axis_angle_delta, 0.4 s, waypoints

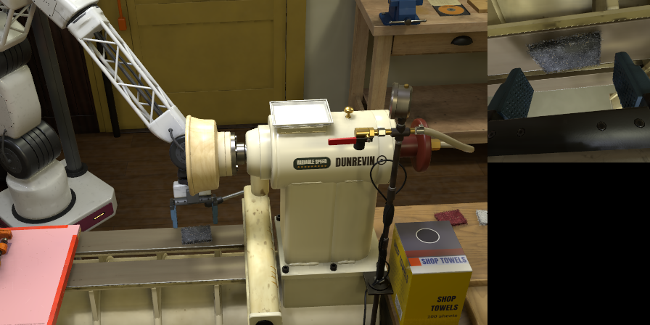R 700 98 945, 32 -27 -91, 64 77 0, 94. Camera 1641 -671 1992, -57 58 -58, 73 68 -3

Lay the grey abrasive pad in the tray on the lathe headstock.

position: 0.3 -0.4 -0.5; rotation: -0.35 -0.83 0.43 0.2
